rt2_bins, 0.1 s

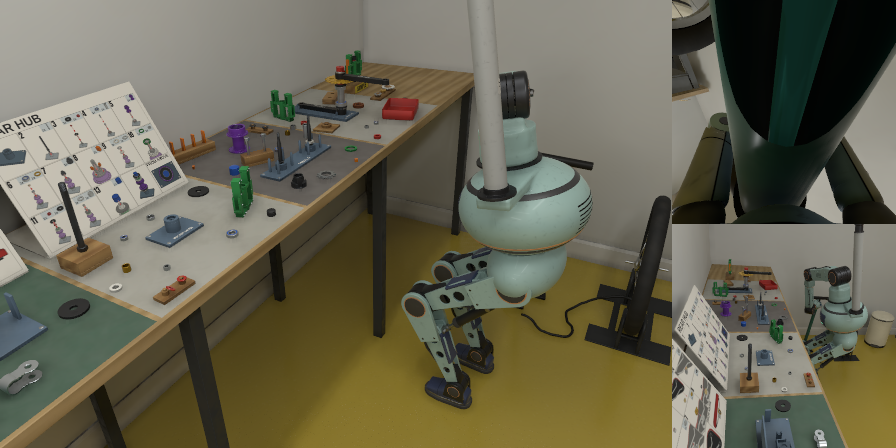R -85 -623 572, -51 -86 0, 75 -44 49, 2, tips 0 -14 142, 2 -2 142, -10 1 141. Base. Camera -497 1320 1428, 53 -69 -50, -81 -59 -4

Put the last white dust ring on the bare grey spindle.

0 128 129 128 128 128 128 234 128 128 128 128 128 128 128 128 128 128 128 128
